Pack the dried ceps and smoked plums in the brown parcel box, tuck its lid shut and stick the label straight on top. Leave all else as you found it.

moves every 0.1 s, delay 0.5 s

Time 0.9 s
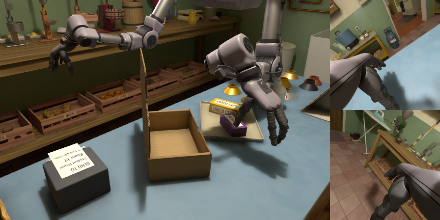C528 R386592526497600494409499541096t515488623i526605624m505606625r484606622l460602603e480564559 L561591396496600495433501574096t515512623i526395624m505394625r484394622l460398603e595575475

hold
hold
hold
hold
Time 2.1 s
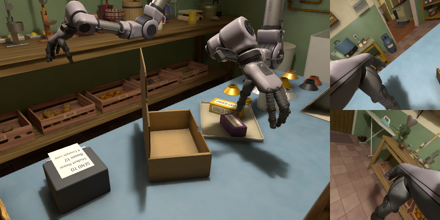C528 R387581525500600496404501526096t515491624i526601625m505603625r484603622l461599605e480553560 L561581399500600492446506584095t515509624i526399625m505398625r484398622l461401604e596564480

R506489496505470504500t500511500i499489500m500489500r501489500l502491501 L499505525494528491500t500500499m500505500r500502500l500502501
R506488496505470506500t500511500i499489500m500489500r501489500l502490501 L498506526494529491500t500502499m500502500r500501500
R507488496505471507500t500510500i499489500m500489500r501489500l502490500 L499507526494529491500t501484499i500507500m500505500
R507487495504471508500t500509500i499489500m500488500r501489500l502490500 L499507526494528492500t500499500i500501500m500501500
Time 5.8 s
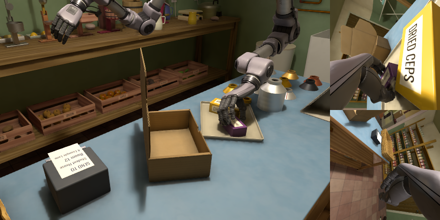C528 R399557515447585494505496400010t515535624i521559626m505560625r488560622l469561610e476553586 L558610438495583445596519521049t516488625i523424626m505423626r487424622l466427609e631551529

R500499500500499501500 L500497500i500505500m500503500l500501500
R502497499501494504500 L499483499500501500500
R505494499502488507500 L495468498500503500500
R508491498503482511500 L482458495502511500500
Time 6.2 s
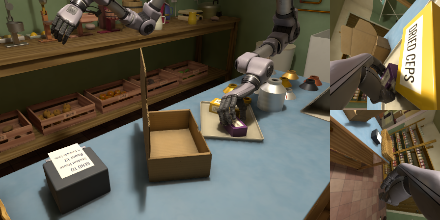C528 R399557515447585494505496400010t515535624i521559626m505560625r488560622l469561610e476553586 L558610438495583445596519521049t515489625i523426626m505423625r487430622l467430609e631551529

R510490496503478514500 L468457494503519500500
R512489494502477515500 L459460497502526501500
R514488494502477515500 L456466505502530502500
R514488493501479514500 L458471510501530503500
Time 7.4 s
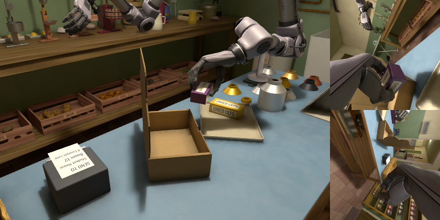C528 R409547509430559460559516421010t515535624i521559626m505560625r488560622l469561610e475550597 L529579442460583462588523458047t515487624i523426626m505424626r487432622l467431609e625561501

hold
B500500499
B499501490
B497503474
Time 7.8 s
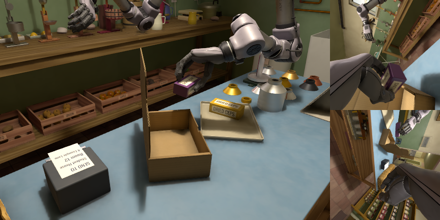C528 R412544507431553450568522430010t515535624i521559626m505560625r488560622l469561610e475549599 L519576444448580471578531446047t515487624i523426626m505424626r487432622l467431609e619563495

B494504457
B493505443
B492506435
B492507435
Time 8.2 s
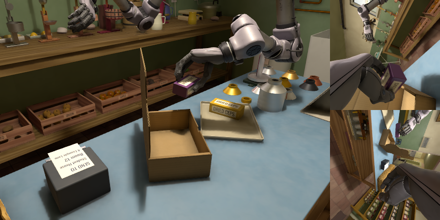C528 R412544507431553450568522430010t515535624i521559626m505560625r488560622l469561610e474549599 L518576444448580471578531446047t515488624i523426626m505424626r487432622l467431609e620563494

Lt501493500i500504499m500503499 B493506441
B494505453
B496503468
B498501486
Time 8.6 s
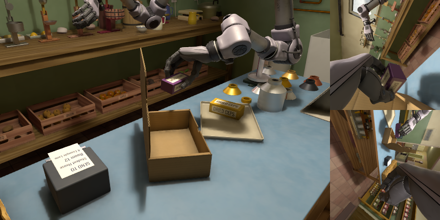C528 R412544529425553460558521421010t515535624i521559626m505560625r488560622l469561610e484549609 L508576452444580479570531436047t515488624i523426626m505424626r487432622l467431609e616563489

hold
hold
hold
hold
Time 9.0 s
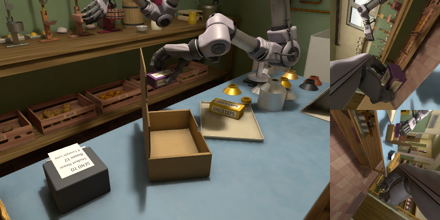C528 R415544554420553472544521413010t515535624i521559626m505560625r488560622l469561610e500549623 L498576462442580488559531425047t516488625i523427626m505425625r487432622l467431609e610563481

R504496496501495504500 L504502487499505500500
R509493492501490507500 L508504472498511499500
R514490487501487510500 L512505457496515498500
R516487487501485513500 L513506451496517498500
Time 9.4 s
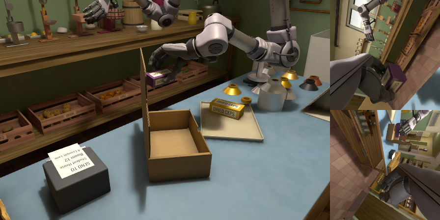C528 R415544556419553473543521412010t515535624i521559626m505560625r488560622l469561610e503549624 L497576463442580488558531425047t516488625i523427626m505425625r487432622l467431609e609563480

R518487486501484513500 L513506448496518498500
R518487486501484513500 L513507449496518498500
R517488487501485512500 L512507451497517498500
R516490488500486511500 L509509457497515498500
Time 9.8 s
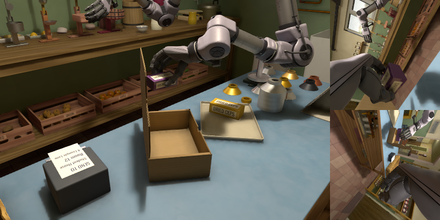C528 R418542553419548466550526417010t515535624i521559626m505560625r488560622l469561610e503549625 L499577456441581493550529418047t516488625i523427626m505425625r487432622l467430609e613559466

R515491490500488509500 L503514468498512499500
R513492492500490508500 L497519479498509499500
R511493494500492506500 L494520489
R507495496500494504500 L493516496
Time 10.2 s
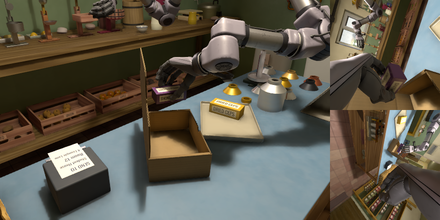C528 R425535547421532448561538430010t515535624i521559626m505560625r488560622l469561610e504548627 L505580434443582503527522406047t516488625i523427626m505425625r487432622l467431609e614540435

R505498497500496503500 L496510499500500499500
R503499498 L498505500
hold
R500499499
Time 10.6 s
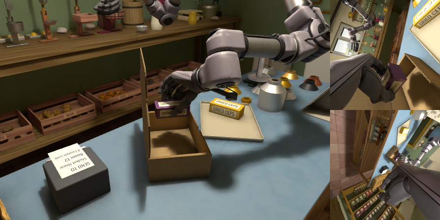C528 R432531542427522436566547441010t515535624i521559626m505560625r488560622l469561610e504548629 L505586422445583510512520403047t516488625i523427626m505425625r487432622l467431609e603540430

hold
hold
L500500500
hold
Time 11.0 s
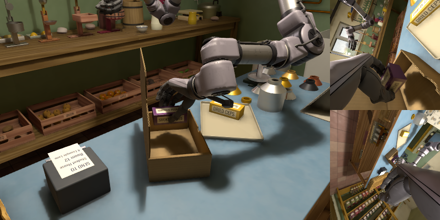C528 R434530541429520433567549444010t515535624i521559626m505560625r488560622l469561610e505548629 L504591421446583510512520403047t516488625i523427626m505425625r487432622l467431609e598544433

L499502500
L496511500
R500500501500499501500 L494521501
L495527502
R500500500500500500500 L498529502
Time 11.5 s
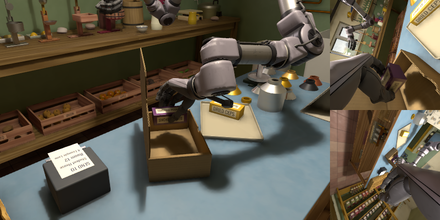C528 R434530541429520433567549444010t515535624i521559626m505560625r488560622l469561610e504548629 L504591421446583510512519403047t516488625i523427626m505425625r487432622l467431609e598544433

L499526500499500500500
L500523500
L500518500
L500513500
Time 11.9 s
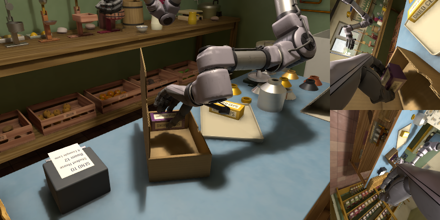C528 R434530541429519432567550445010t515535624i521559626m505560625r488560622l469561610e504548629 L502597421446583510512520403047t516488625i523427626m505425625r487432622l467431609e595546436

hold
L500502500t499493499
hold
hold
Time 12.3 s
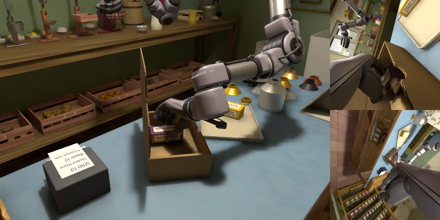C528 R434530541429519432567550444010t515535624i521559626m505560625r488560622l469561610e504548629 L502608422446583510512519403047t516488625i523427626m505425625r487432622l467431609e589550440

Lt500495500i500502500m500502500
Lt500498500i500501500m500501500
Lt500501500i500499500m500499500
Lr500499500l500499500
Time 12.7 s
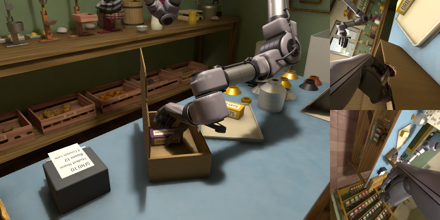C528 R434530541429519432567550444010t515535624i521559626m505560625r488560622l469561610e504548629 L502610422445583510512519403048t515488624i523426626m505424625r487432622l467431609e588551441

Lt500501500i500499500m500499500r500498500l500498500
Lt500501500i500499500m500499500
Lt500503500i500497500m500497500r500496500l499496500
L500500500t500506500i501492500m500493500r499490500l498492500
Lt500507500i501488500m500490500r499487500l498489500
Lt500504500i501491500r499485500l497487500
Lt501500500m500496500
Lt500498500l499496500
L500497500r500499500l500499500
L500484500t500499500
L501469500500501500500
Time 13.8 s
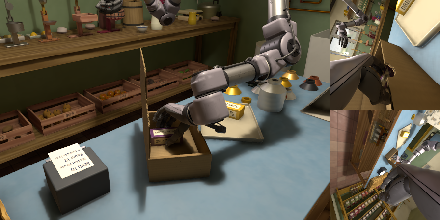C528 R434530541429519432567550444010t515535624i521559626m505560625r488560622l469561610e504548629 L502610422446583509512519403062t515494624i524418626m505417625r486422622l465422609e588551441

L507458503499503501500
L516456511497507502500
L531470522495513503500
L543487531494519504500
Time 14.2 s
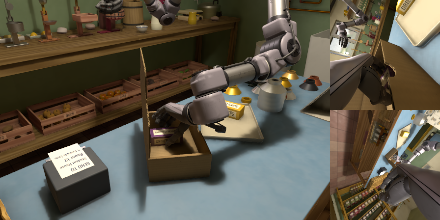C528 R434530541429519432567550444010t515535624i521559626m505560625r488560622l469561610e504548629 L502610422446583509512519403066t515494624i524413626m505413625r486412622l464413609e588551441

L550496533495521504500
L552496532496521502500
L552496531497520500500
L552497531498519499500
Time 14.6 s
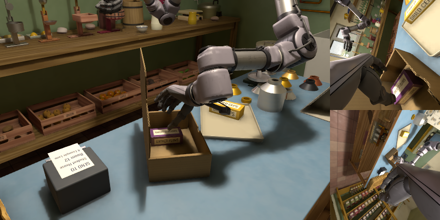C528 R434530541429519432567550445010t515535624i521559626m505560625r488560622l469561610e504548629 L505594424445583510507516402066t515494624i524413626m505413625r486412622l463413609e598546435

L552499531500518498500
L552500532501516498500
L548502532502514498500
L544504529502512499500
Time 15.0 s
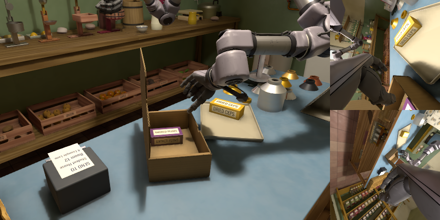C528 R434530541429519432567550445010t515535624i521559626m505560625r488560622l469561610e504548629 L525590437445582518479508403066t515494624i524413626m505413625r486412622l463413609e617535431

L535508526502509499500
L526512522502507499500
L514515516
L504516509501502500500
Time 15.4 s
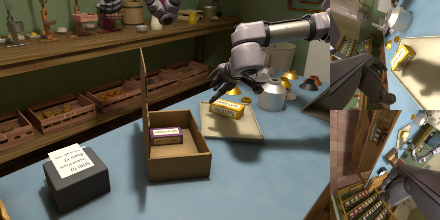C528 R434530541429519432567550445010t515535624i521559626m505560625r488560622l469561610e504548629 L547589451453583530456507411066t515494624i524413626m505413625r486412622l463413609e629518424

L500512504
L499506502
L500502499
L500501500
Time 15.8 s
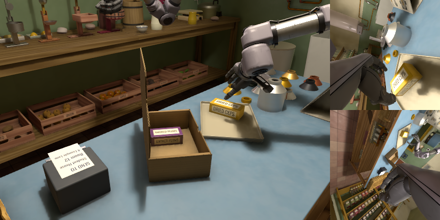C528 R434530541429519432567550444010t515535624i521559626m505560625r488560622l469561610e504548629 L562592462459583538443510418066t515494624i524413626m505413625r486412622l463413609e634511424

hold
hold
hold
L497513502t500496500i500502500m500504500r500503500l501504500
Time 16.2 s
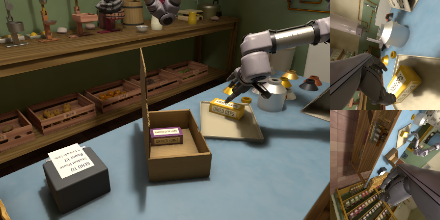C528 R434530541429519432567550444010t515535624i521559626m505560625r488560622l469561610e504548629 L563597465459582540442510419066t515494624i524413626m505413625r486412622l463413609e637521433

L494526505t500495500i500504500m500505500r500505500l501505500
L493529509t500495500m500505500
L494524506t500495500i500504500m500505500r500505500l501504500
L497514503t500501500i500504500m500505500r500505500l501505500
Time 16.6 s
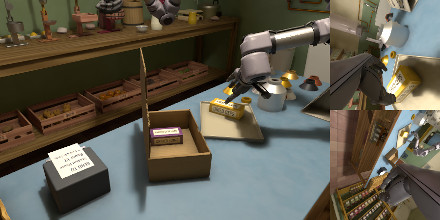C528 R434530541429519432567550444010t515535624i521559626m505560625r488560622l469561610e504548629 L563597465459582540442510419066t515494624i524413626m505413625r486412622l463413609e637522433

Li500504500m500505500r500505500
L500500499t500502500i500505500m500499500r500505500l501504500
Li500505500m500499500r500505500l501505500
Li500505500r500505500
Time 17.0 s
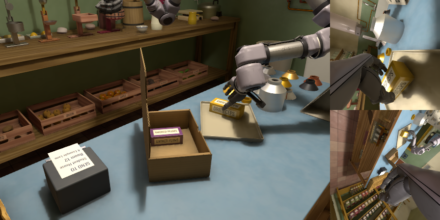C528 R434530541429519432567550444010t515535624i521559626m505560625r488560622l469561610e504548629 L561607467459582540442511419057t515489624i524417626m505418625r486417622l465418609e636536446

Lt500498500i500501500m500501500
Lt500494500i500501500m500502500
Lt500493500
Li500503500m500502500l500501500
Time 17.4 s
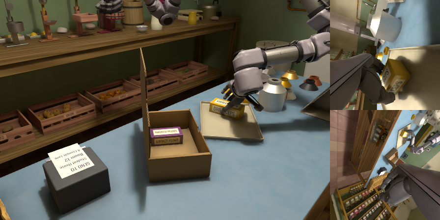C528 R434530541429519432567550444010t515535624i521559626m505560625r488560622l469561610e504548629 L561609467459582540442510419055t515491624i523422626m505420626r487423622l466423609e634541451

Lt500494500i500504499r500502500
hold
Ll500501500
hold
L500498500
L499485498
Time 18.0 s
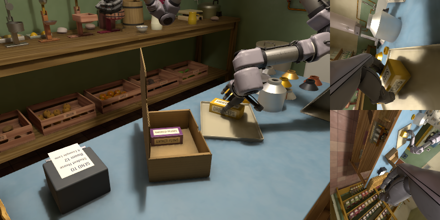C528 R434530541429519432567550444010t515535624i521559626m505560625r488560622l469561610e504548629 L561609467459582540442510419052t515490624i523423626m505422626r487426622l467427609e634540451

L496471494500499499500
L488464482499497499500
L478465472499495499500
L471469463498493499500
L468475459497491498500
L466478460496489498500
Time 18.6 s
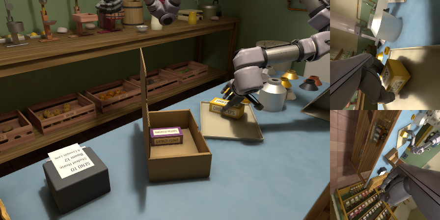C528 R434530541429519432567550445010t515535624i521559626m505560625r488560622l469561610e504548629 L561607467459582540442510419052t515490625i523424625m505422626r487427622l467428609e635538448

L464478460495486498500
L464480460494483498500
L465482460494481499500
L465486458495480500500
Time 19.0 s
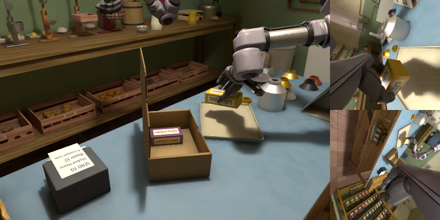C528 R434530541429519432567550444010t515535624i521559626m505560625r488560622l469561610e504548629 L552593456459584535448509415052t515490625i523424625m505422626r487427622l467428609e631524430

L467490455497481501500
L468495453499482503500
L470499451501483504500
L473504453504486506500
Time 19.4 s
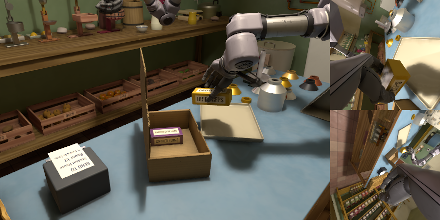C528 R434530541429519432567550444010t515535624i521559626m505560625r488560622l469561610e504548629 L537583439457588520466505406052t515490625i523424625m505422626r487427622l467428609e623520422

L476509458506489507500
L479516468505492506500
L481522479503495504500
L486522490502498502500
